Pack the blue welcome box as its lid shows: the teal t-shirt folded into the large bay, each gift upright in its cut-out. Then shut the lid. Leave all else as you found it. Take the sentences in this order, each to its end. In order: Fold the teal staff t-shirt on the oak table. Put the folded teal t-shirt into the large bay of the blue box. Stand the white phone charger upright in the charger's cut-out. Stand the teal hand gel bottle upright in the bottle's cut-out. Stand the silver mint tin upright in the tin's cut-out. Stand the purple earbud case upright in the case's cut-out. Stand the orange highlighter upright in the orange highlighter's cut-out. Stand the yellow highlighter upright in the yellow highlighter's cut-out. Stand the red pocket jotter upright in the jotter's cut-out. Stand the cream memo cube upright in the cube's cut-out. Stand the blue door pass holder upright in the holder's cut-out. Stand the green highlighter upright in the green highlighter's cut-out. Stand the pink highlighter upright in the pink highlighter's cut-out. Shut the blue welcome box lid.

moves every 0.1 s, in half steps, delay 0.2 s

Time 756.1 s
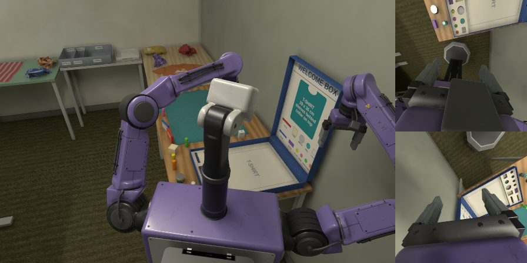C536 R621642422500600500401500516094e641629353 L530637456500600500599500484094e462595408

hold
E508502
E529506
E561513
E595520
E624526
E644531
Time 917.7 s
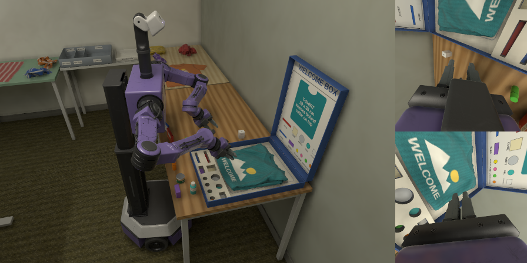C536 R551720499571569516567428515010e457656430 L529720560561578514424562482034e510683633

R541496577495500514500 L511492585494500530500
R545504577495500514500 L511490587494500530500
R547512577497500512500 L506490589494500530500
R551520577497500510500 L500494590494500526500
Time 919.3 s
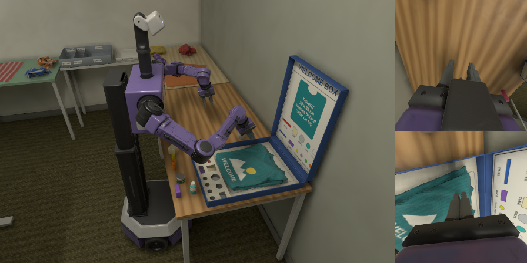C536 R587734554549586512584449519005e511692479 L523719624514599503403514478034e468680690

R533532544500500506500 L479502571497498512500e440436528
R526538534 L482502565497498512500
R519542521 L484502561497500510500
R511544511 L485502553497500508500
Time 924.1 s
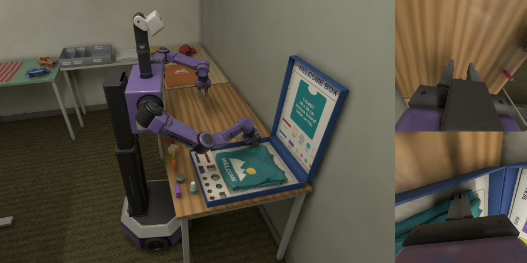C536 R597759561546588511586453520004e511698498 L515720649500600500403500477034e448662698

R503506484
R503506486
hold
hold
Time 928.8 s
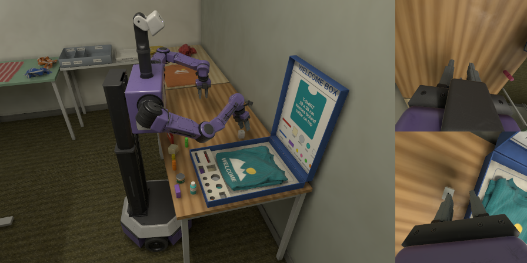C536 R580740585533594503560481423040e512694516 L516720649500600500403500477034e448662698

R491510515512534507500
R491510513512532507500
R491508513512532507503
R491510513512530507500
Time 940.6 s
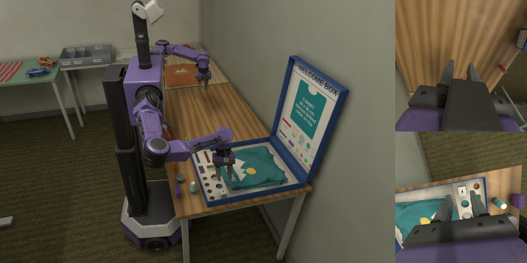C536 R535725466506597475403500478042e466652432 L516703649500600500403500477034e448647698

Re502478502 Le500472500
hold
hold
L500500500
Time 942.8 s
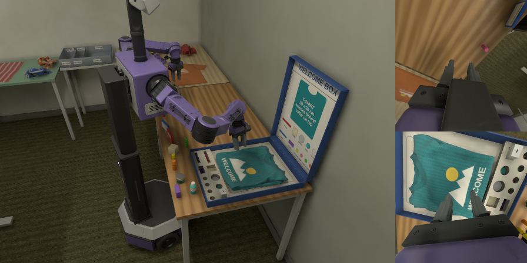C536 R563721524516597480423500436042e520648465 L462700678500600500423500436034e375642689

B494499587
B494499586
B494499584
B494499582
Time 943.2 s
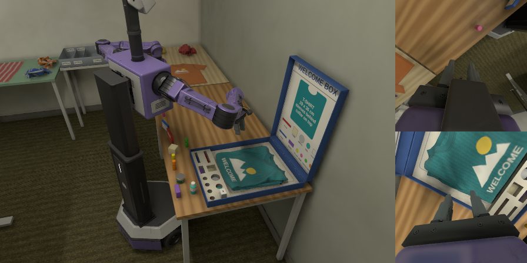C536 R565721554520597484440500420042e535648484 L434700682500600500439500420034e350642676

B494499578
B495500573
B496500568
R502500499 B496500562
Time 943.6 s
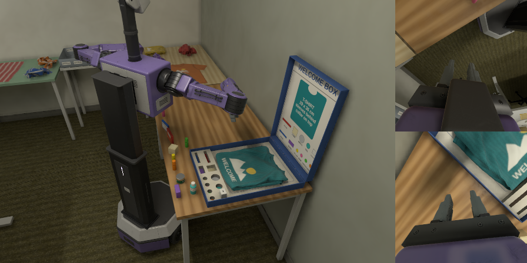C536 R561721586523597490460500408042e548648511 L403700680500600500460500408034e323642654

B496500556
B497500549
R501500497 L502500499 B497500541
B498500533
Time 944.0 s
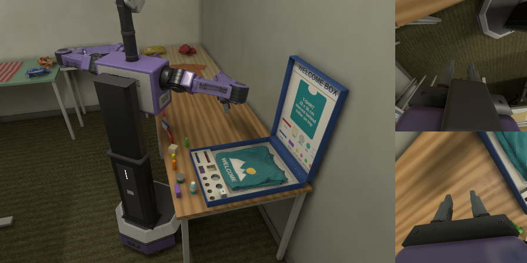C536 R552721612525597494479500402042e554648537 L379700672500600500479500402034e304642629

R502500499500502500500 B498500524
R502500499 B499500516
R501500498 L502500501
R501500498 B494500501
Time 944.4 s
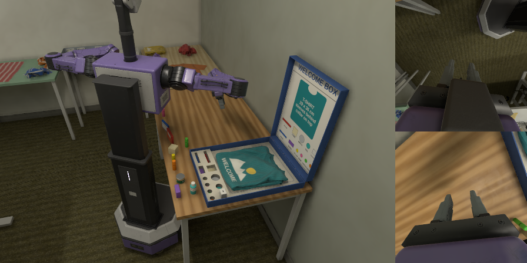C536 R546721623526597497488500401042e555648547 L368700667500600500488500401034e299642620

B482500499
B468500500
B456500500
B446500500
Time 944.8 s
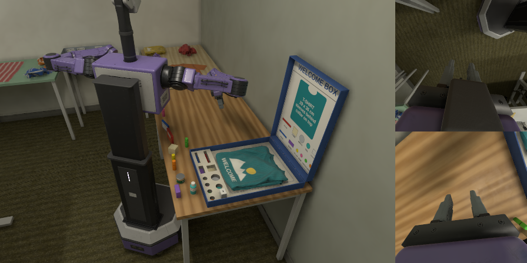C536 R545722620525597496488499401042e553648541 L367700664500600499488499401034e297642613

B439500500
B435500500
B435500500
B438500500
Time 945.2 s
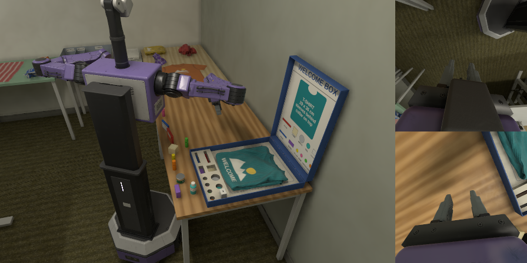C536 R538721597526597497488500401042e546648518 L360700641500600500489500401034e290642590

B445500500
B454500500
B466500500
B480500500
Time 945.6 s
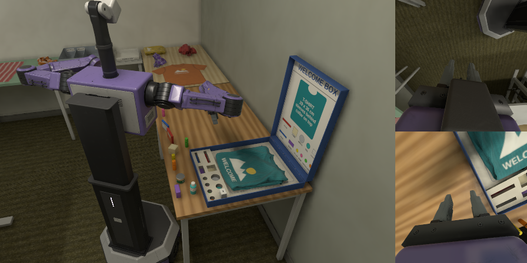C536 R531721573526597497488500401042e540648495 L353699616500600501489501401034e284642568

B493500499
B500500494
L502502506 B501500487
B500500477
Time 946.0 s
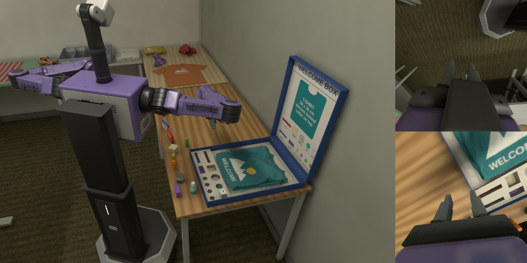C536 R530721566526597497488500401042e539648490 L351699610500600501488501401034e283642563

R500498494 B499500469
B498500461
R501500497 L502500499 B498500454
L503500501 B498500447
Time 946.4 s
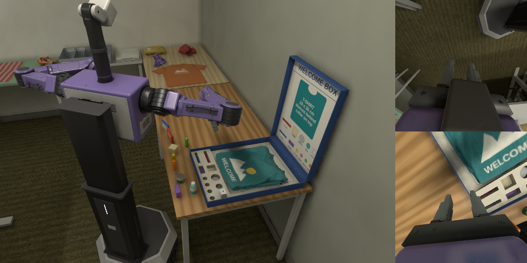C536 R533721559525597495482500402042e538648482 L358700613500600500483500401034e286642570

B498500441
R502500499 L503500501 B497500435
B497500429
R500500496 B497500424
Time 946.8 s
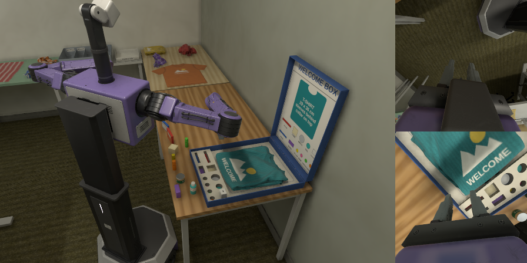C536 R541721535524597491466500406042e532647455 L378700618500600500466500406034e302642590

B497500421
L500500500500502500500 B497500418
B497500415
B496500413
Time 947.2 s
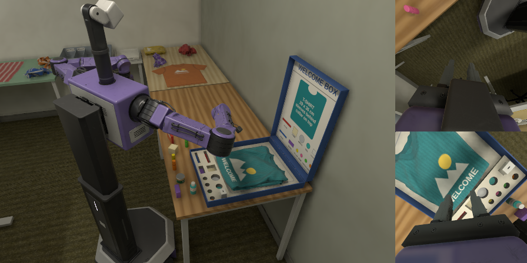C536 R545721502522597486446500416042e518647426 L404700620500600500447500415034e324642609

L501498499 B496500412
B496500412
B497500413
B497500415
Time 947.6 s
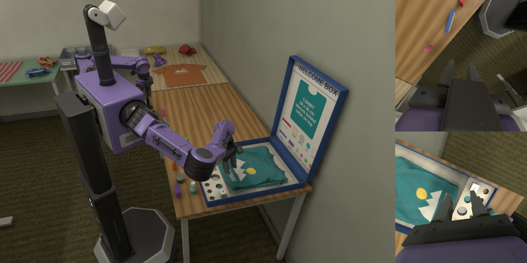C536 R541721466517597481427500432042e496647398 L433700614500600500427500432034e354642624

B497500417
B497500420
B497500424
L497500501 B497500429
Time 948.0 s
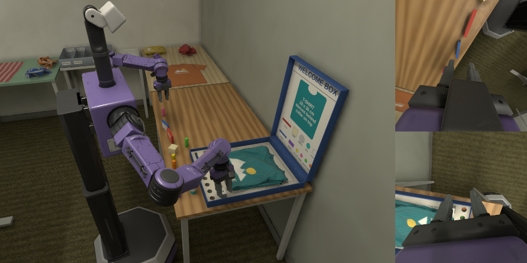C536 R529721432512597477413500451042e469647378 L460700602500600500412500452034e385642631

B497500435
B497500441
B498500447
B498500454
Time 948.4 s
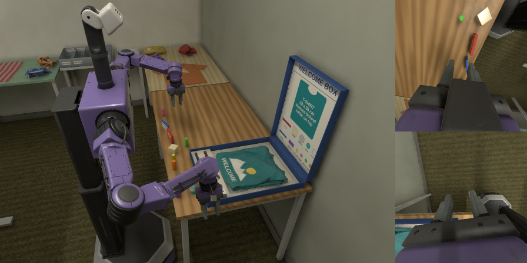C536 R512721407508597476405500470042e444647367 L479700588500600500405500470034e409642631

R502500502 B498500462
B499500470
L498500502 B499500477
L498500502500498500500 B499500486
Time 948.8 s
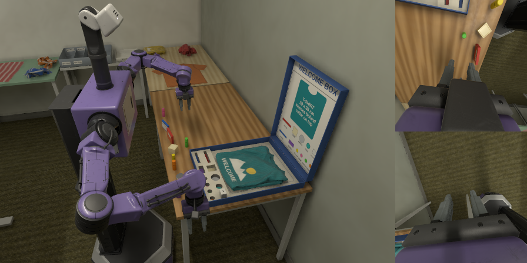C536 R501721395505597475402500481042e431647363 L488700578500600500402500481034e422642629

R502498502 B500500494
L498500502
hold
hold
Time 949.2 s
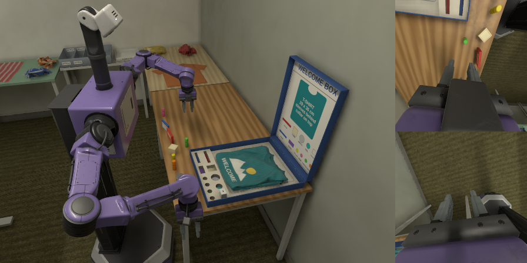C536 R496721390504597475401500486042e425648362 L491700574500600500401500485034e428642628

hold
hold
R500500508500496500500
R500502518502490502503
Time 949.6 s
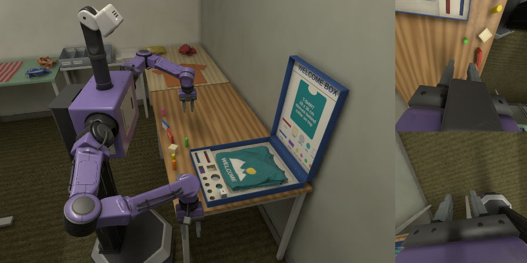C536 R496721390504597474401500485042e425648362 L492700574500600500401500485034e428642628

R502504528502484502500
R503506534502482504500
R503506538502480504500
R501506542502478504500
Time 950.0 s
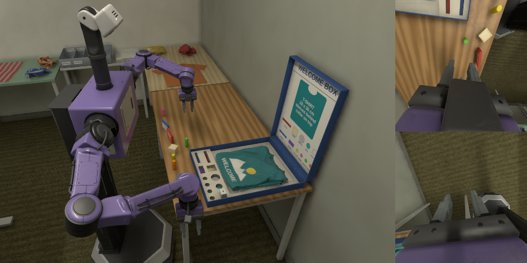C536 R497721394504597475402499479045e426649362 L492700574500600500401500485034e428642628

R503506546504474502500
R503506550504472504500
R503508554504470504500
R503508556504468504500
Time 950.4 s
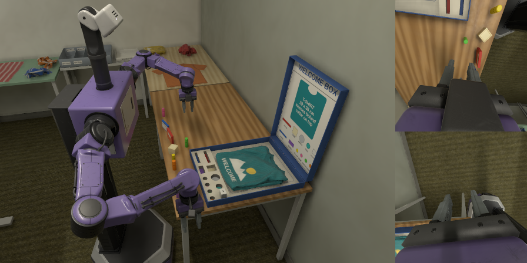C536 R497723401506597478406498465045e430652363 L492700574500600500401500485034e428642628

R503508560504468504500
R503508562504466506503
R503508566504464506500
R503510568504462506500e530534520
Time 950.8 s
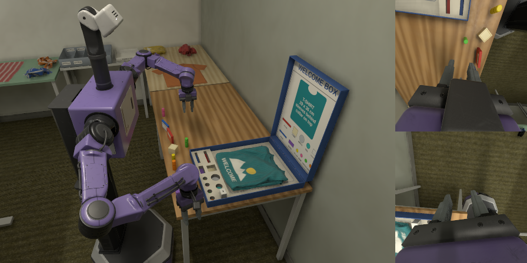C536 R497724410507598481414496450045e433655365 L492700574500600500401500485034e428642628

R503510570506462506500
R503510570506462506500
R503510572506460506500
R503508572504460506500
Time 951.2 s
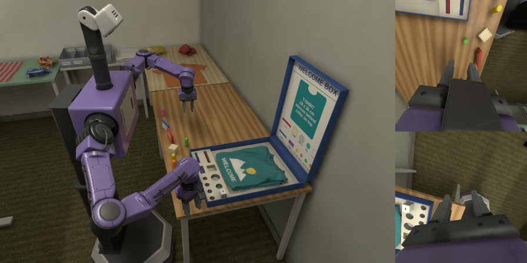C536 R498725422507599485427495431048e439661368 L492700574500600500401500485034e428642628

R501510574504460506500
R503510572506460506500
R503510572506460506500
R503510572506460504503
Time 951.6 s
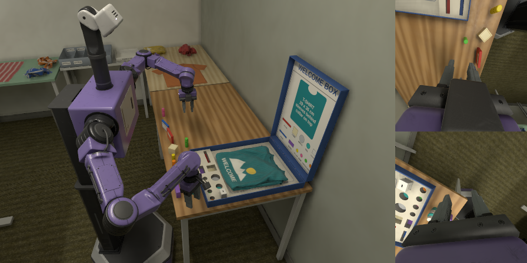C536 R499727437506599490449494414048e448666375 L492700574500600500401500485034e428642628

R501510572506460506500e539524539
R501508572506460506500e537524539
R501508570504462506500
R503508570504462504500
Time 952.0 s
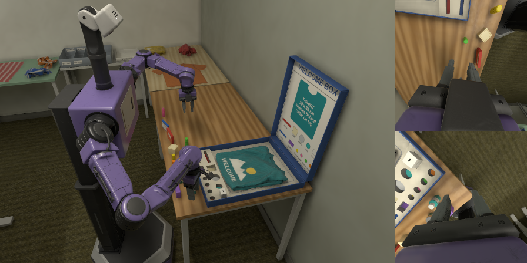C536 R499729449504600495473496404051e455670381 L492700574500600500401500485034e428642628

R501510568504464504500
R499512566506464506500
R497518562504466504500
R497524560504466504500
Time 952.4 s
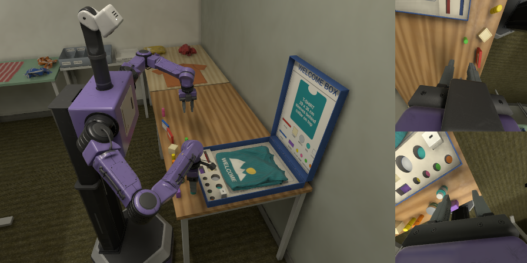C536 R499731462502600498496498400051e462672389 L492700574500600500401500485034e428642628

R493536556502468502500
R493544550502472500500
R493552536500482500500
R494556524e492532526
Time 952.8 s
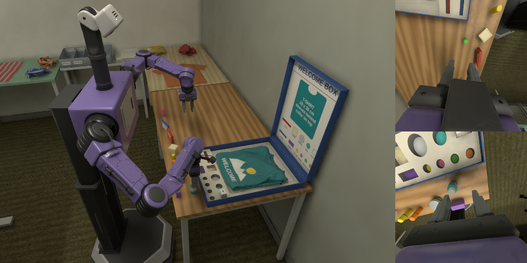C536 R499736472500600500516500401051e466675397 L492700574500600500401500485034e428642628

R496558512
R498558506502500498500
R498552502
R500542500
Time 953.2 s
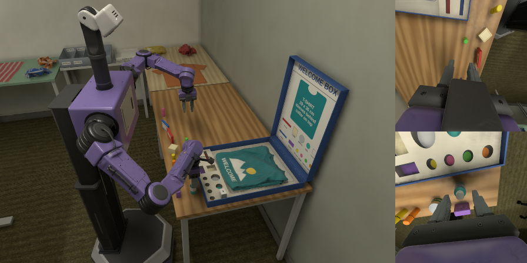C536 R498746477499600499522499402051e465680401 L492700574500600500401500485034e428642628

R500526500
R500512500500500500500
hold
hold
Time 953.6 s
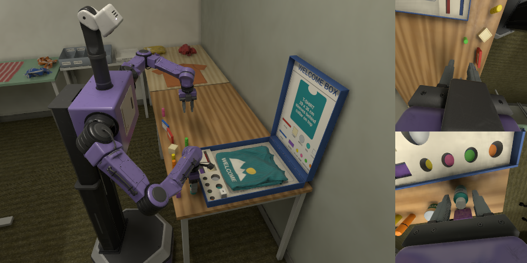C536 R498753477500600500522500402051e463683402 L492700574500600500401500485034e428642628

hold
R500498500500500500497
hold
R500500500500500500497
hold
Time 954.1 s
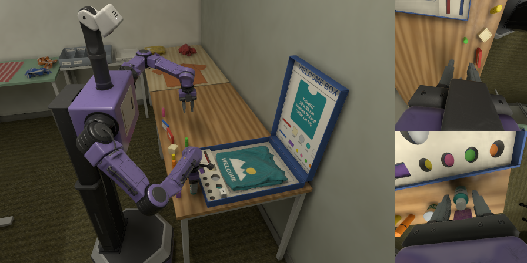C536 R498753477500600500522500403049e463683402 L492700574500600500401500485034e428642628

R500500500500500500497
hold
R500500500500500500497
hold
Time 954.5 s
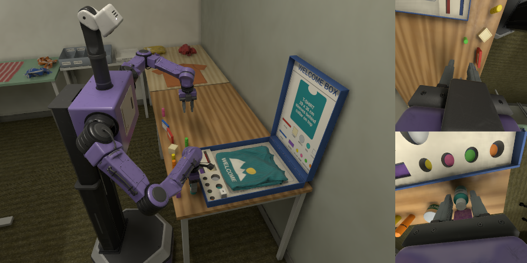C536 R498753477500600500522500403043e463683402 L492700574500600500401500485034e428642628

R500500500500500500497
hold
R500500500500500500497
hold
